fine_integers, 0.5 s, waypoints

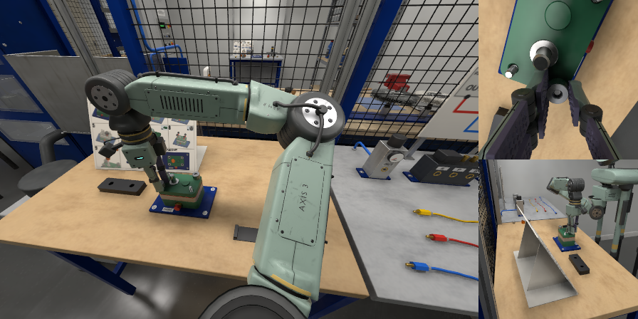R 504 297 958, 0 0 -100, -90 -43 0, 20. Base. Camera 240 16 1295, 76 14 -63, 18 -98 0
50387,29679,95833,26527,-16825,9,1974,0,0,0

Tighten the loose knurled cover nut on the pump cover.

50259,29682,95870,31047,-4631,-94,3474,-2,-1,-2
